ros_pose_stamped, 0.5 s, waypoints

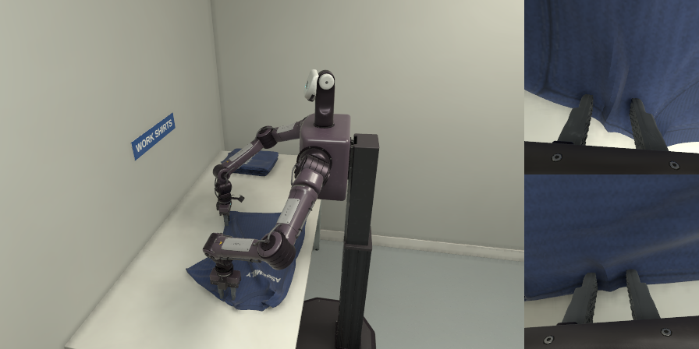R 539 -147 815, 0 0 -100, -15 99 0, 30. L 384 340 815, 0 0 -100, -100 1 0, 38. Base. Camera -23 1327 1909, 21 -86 -47, -97 -22 -4
right_pose: {position: {x: 0.5391, y: -0.1471, z: 0.8147}, orientation: {x: 0.075, y: -0.997, z: 0.002, w: 0.000}}
right_gripper: {position: 0.0302}
left_pose: {position: {x: 0.3836, y: 0.3395, z: 0.8145}, orientation: {x: 0.704, y: -0.710, z: 0.000, w: 0.001}}
left_gripper: {position: 0.0379}
base: {forward: 0.0000, left: 0.0000, turn_left: 0.000}

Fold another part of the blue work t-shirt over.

right_pose: {position: {x: 0.5392, y: -0.1474, z: 0.8146}, orientation: {x: 0.075, y: -0.997, z: 0.003, w: 0.002}}
right_gripper: {position: 0.0244}
left_pose: {position: {x: 0.3833, y: 0.3393, z: 0.8133}, orientation: {x: 0.704, y: -0.710, z: 0.001, w: -0.001}}
left_gripper: {position: 0.0322}
base: {forward: 0.0000, left: 0.0003, turn_left: 0.000}
